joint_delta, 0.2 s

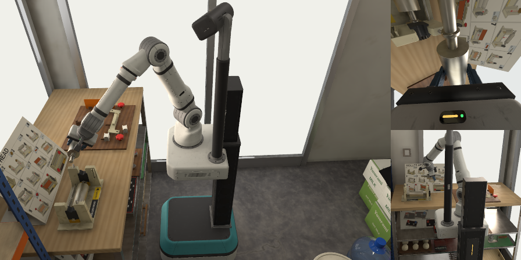R joints -34 18 114 -56 43 -12, 564 190 202, 55 -31 -78, 82 4 57, 50. Torso joints 556. Base. Camera 84 1231 1099, -4 -78 -62, -100 4 1

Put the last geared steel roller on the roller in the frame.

R436550390614608423490 B500500500
